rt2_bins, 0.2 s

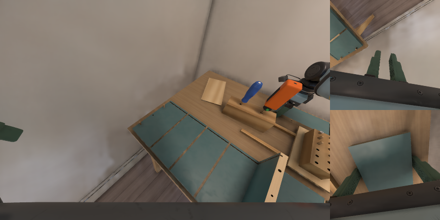R 596 -600 12, 0 0 -100, 71 -71 0, 108. L 303 263 288, 18 0 -98, 0 100 0, 20. Base. Head 0 50. Camera 220 1 446, 64 0 -77, 0 -100 0

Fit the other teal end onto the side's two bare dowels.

0 128 128 128 128 127 128 4 128 128 128 128 128 128 209 128 128 128 128 128
